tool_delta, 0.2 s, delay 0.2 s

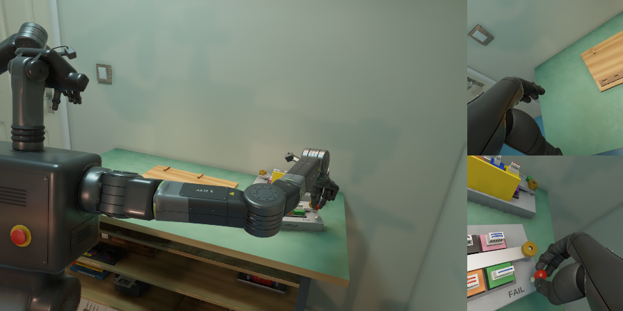R 331 503 956, -1 100 1, 69 0 72, 8, tips 15 36 123, 24 60 125, 5 59 125, -10 42 56, -22 42 51. L -530 237 1027, 0 100 0, -14 0 -99, 96, tips 15 12 123, 21 -106 124, 4 -106 125, -13 -107 122, -28 -104 102. Base. Camera 598, 3 34 94, 100 -9 0

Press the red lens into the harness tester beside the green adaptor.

R493503526500500501492t502519493i498489496m500492496r500500500l500500500 L500500500 B500500500
